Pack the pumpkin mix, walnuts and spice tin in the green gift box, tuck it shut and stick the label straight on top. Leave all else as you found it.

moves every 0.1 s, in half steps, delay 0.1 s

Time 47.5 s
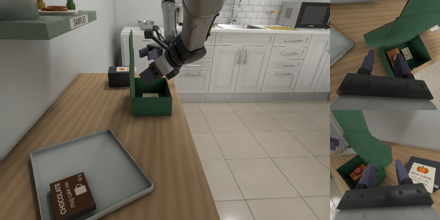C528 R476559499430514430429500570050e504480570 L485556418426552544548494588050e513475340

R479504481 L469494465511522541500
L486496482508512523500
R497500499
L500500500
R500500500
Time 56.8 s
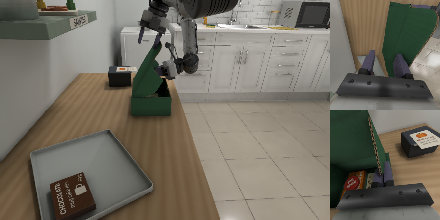C528 R486574481404526493493502600003e527498535 L485539456469595498595531508047e524494379

L518528501501500488500
L515532500501500487500
L511536500501500487500
L509538500499500487500
L511540500500500489500
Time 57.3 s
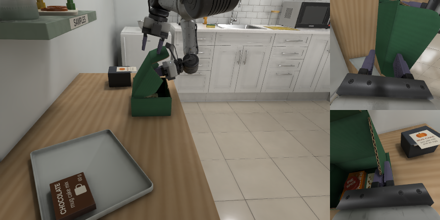C528 R486574481404525493493502600003e527498535 L488545456480598499598520508047e524494380

L508536499500500489500
L505532498501500488495
L497530499500500489500
L492526497500500491500
L488522497499500494495
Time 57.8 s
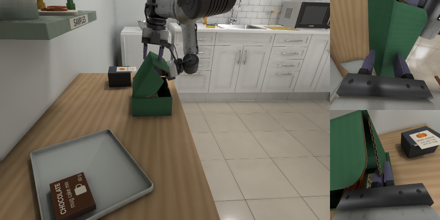C528 R486574481404525493493502600003e527498535 L489553456490599499599510509042e522495381

L488518497500500496495
L490512498501500497495
L495508498500500500495
L497506497499500503495
L497504499
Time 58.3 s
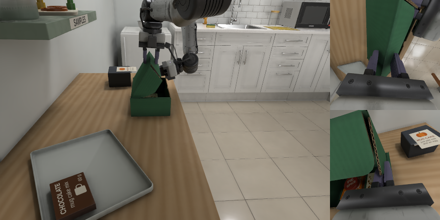C528 R486574481404527493493502600003e527498535 L488555456494600500599506509033e520495381

hold
R500498500499500503511 L497504499500500500500
hold
hold
hold
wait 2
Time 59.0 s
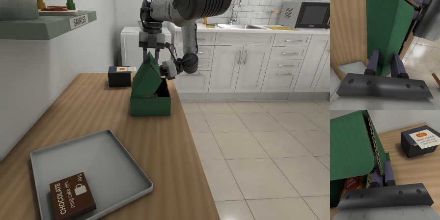C528 R486574481404526493493502600014e527498535 L488555456493600500599507509032e520495381

R502500499500500500500
hold
R504500500
R522494501
R545488504
R570482504
